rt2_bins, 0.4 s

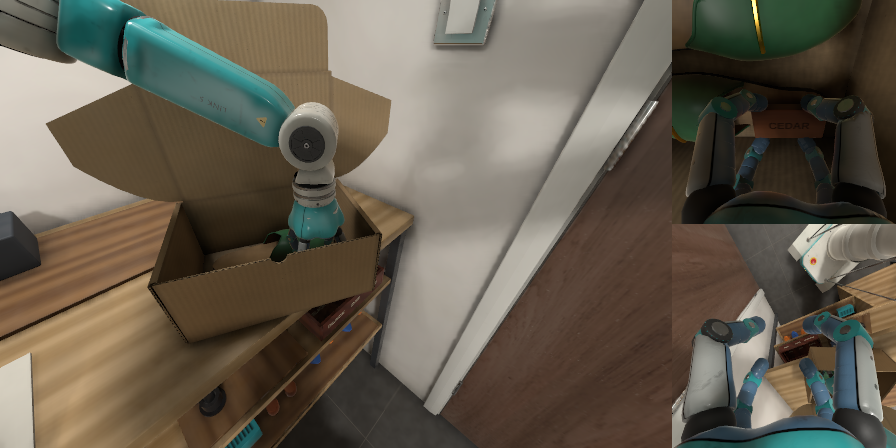R 348 -156 1125, 0 0 -100, 0 100 0, 52, tips 0 -33 123, 33 0 123, 0 33 123, -33 0 123. L 429 189 846, 0 -1 -100, 100 -3 0, 48, tips 0 30 123, 30 0 123, 0 -31 123, -30 0 122. Base. Head 24 36. Camera 156 36 1152, 74 33 -59, 41 -91 0

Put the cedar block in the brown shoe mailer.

0 128 128 128 128 128 128 150 128 128 128 128 128 128 128 128 128 128 128 128 128 128 119 128 128 128 189 128 128 128 128 128 128 128 128 128 128 128 128 128 128 128 128 128
